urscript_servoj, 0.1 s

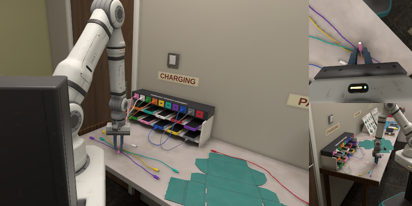R joints 36 34 141 -2 6 154, 323 -194 39, -1 0 -100, 14 99 0, 18. Torso joints 594. Base. Camera -480 -135 537, 91 -26 -31, -25 -97 7
servoj([0.6345, 0.5853, 2.4554, -0.0416, 0.1041, 2.6852])
rq_move(213)
set_torso([0.594])
set_base([0.000, 0.000, 0.0000])

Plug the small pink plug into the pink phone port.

servoj([0.6331, 0.6410, 2.4450, -0.0653, 0.0584, 2.6984])
